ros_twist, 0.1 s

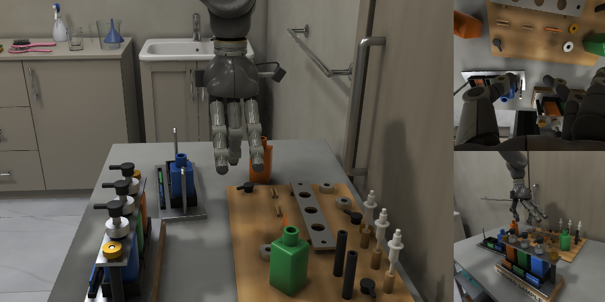R 574 265 167, 2 -5 -100, 34 -94 5, 55, tips 0 -40 176, 30 125 157, 0 38 178, -30 123 158. Camera 748 -539 537, -20 89 -42, 98 22 0

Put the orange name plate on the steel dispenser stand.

twist: {linear: {x: 0.130, y: -0.038, z: 0.001}, angular: {x: -0.04, y: -0.03, z: -1.94}}
gripper: {position: 0.055}
thumb: {thumb_x: 0.000, thumb_y: 0.000, thumb_z: 0.000}
index: {index_x: 0.000, index_y: 0.000, index_z: 0.000}
middle: {middle_x: 0.000, middle_y: 0.000, middle_z: 0.000}
ring: {ring_x: 0.000, ring_y: 0.000, ring_z: 0.000}
